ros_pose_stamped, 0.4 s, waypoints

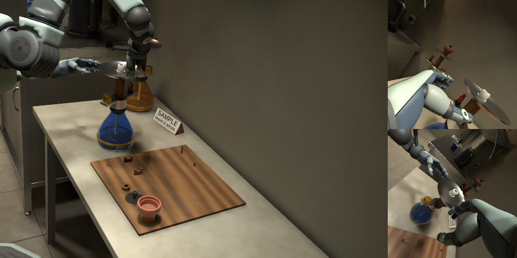R 371 -330 320, 1 0 -100, 85 53 1, 43, tips 12 12 105, 20 67 105, 5 67 106, -8 34 55. L 451 -138 270, 16 -99 -1, -99 -16 0, 76, tips 12 5 104, 18 -83 105, 3 -84 105, -10 -83 102. Base. Camera -751 -937 834, 84 28 -46, 39 -91 15
right_pose: {position: {x: 0.3714, y: -0.3299, z: 0.3202}, orientation: {x: 0.487, y: 0.873, z: 0.002, w: 0.005}}
right_gripper: {position: 0.0432}
right_thumb: {thumb_x: 0.0124, thumb_y: 0.0116, thumb_z: 0.1047}
right_index: {index_x: 0.0197, index_y: 0.0673, index_z: 0.1053}
right_middle: {middle_x: 0.0054, middle_y: 0.0674, middle_z: 0.1056}
right_ring: {ring_x: -0.0084, ring_y: 0.0339, ring_z: 0.0549}
left_pose: {position: {x: 0.4506, y: -0.1380, z: 0.2701}, orientation: {x: 0.541, y: -0.460, z: 0.535, w: 0.457}}
left_gripper: {position: 0.0759}
left_thumb: {thumb_x: 0.0123, thumb_y: 0.0048, thumb_z: 0.1042}
left_index: {index_x: 0.0178, index_y: -0.0834, index_z: 0.1055}
left_middle: {middle_x: 0.0030, middle_y: -0.0839, middle_z: 0.1055}
left_ring: {ring_x: -0.0100, ring_y: -0.0835, ring_z: 0.1023}
base: {forward: 0.0000, left: 0.0000, turn_left: 0.000}

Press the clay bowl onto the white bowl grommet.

right_pose: {position: {x: 0.2866, y: -0.4107, z: 0.2757}, orientation: {x: 0.623, y: 0.782, z: 0.002, w: 0.002}}
right_gripper: {position: 0.0767}
right_thumb: {thumb_x: 0.0124, thumb_y: -0.0068, thumb_z: 0.1047}
right_index: {index_x: 0.0196, index_y: 0.0852, index_z: 0.1054}
right_middle: {middle_x: 0.0052, middle_y: 0.0855, middle_z: 0.1057}
right_ring: {ring_x: -0.0084, ring_y: 0.0339, ring_z: 0.0551}
left_pose: {position: {x: 0.4510, y: -0.1383, z: 0.2699}, orientation: {x: 0.541, y: -0.460, z: 0.535, w: 0.457}}
left_thumb: {thumb_x: 0.0121, thumb_y: 0.0049, thumb_z: 0.1042}
left_index: {index_x: 0.0178, index_y: -0.0840, index_z: 0.1056}
left_middle: {middle_x: 0.0029, middle_y: -0.0837, middle_z: 0.1055}
left_ring: {ring_x: -0.0099, ring_y: -0.0831, ring_z: 0.1022}
base: {forward: 0.0001, left: 0.0003, turn_left: 0.000}
